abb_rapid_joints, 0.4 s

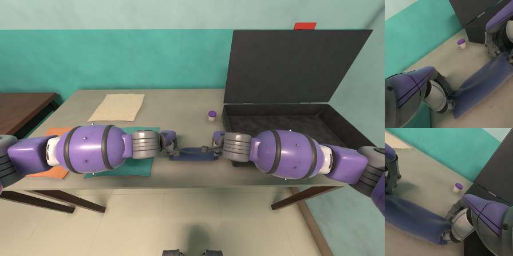R joints 79 45 -84 122 21 -79 88, 457 -97 38, 2 7 -100, 100 -8 1, 25, tips 15 27 125, 21 67 126, 4 66 125, -13 67 121. L joints 87 46 -93 121 24 -68 82, 457 84 39, 0 -7 -100, -99 14 -1, 16, tips 15 -33 124, 21 -64 125, 4 -64 125, -13 -60 122. Torso joints 438. Base. Head 0 49. Camera 162 0 518, 66 0 -75, 0 -100 0
T_ROB_R: MoveAbsJ [79.5,44.6,-84.4,122.1,20.8,-79.3,88.0], vmax, fine, tool0;
T_ROB_R: g_MoveTo 24.5;
T_ROB_R: Set_thumb [15.1,27.0,124.6];
T_ROB_R: Set_index [20.8,66.6,125.5];
T_ROB_R: Set_middle [4.0,66.4,125.4];
T_ROB_R: Set_ring [-12.7,67.1,121.3];
T_ROB_L: MoveAbsJ [87.1,46.1,-92.5,121.4,24.3,-68.0,81.7], vmax, fine, tool0;
T_ROB_L: g_MoveTo 16.1;
T_ROB_L: Set_thumb [15.2,-32.8,123.7];
T_ROB_L: Set_index [21.1,-63.7,124.9];
T_ROB_L: Set_middle [4.0,-64.1,125.0];
T_ROB_L: Set_ring [-12.7,-59.9,121.9];
Set_torso [437.6];
Set_base [0.0,0.0,0.0];
Set_head [0.1,48.8];

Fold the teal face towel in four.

T_ROB_R: MoveAbsJ [80.3,44.9,-83.5,123.4,22.2,-80.6,87.5], vmax, fine, tool0;
T_ROB_R: g_MoveTo 49.1;
T_ROB_R: Set_thumb [15.1,15.0,124.6];
T_ROB_R: Set_index [20.9,79.7,125.6];
T_ROB_R: Set_middle [4.0,78.4,125.4];
T_ROB_R: Set_ring [-12.7,79.1,121.3];
T_ROB_L: MoveAbsJ [88.0,46.5,-91.8,122.6,25.8,-69.0,81.2], vmax, fine, tool0;
T_ROB_L: g_MoveTo 49.1;
T_ROB_L: Set_thumb [15.1,-13.8,123.9];
T_ROB_L: Set_index [21.1,-78.2,125.9];
T_ROB_L: Set_middle [4.0,-79.8,125.3];
T_ROB_L: Set_ring [-12.7,-75.2,121.9];
Set_base [0.1,-0.1,0.0];
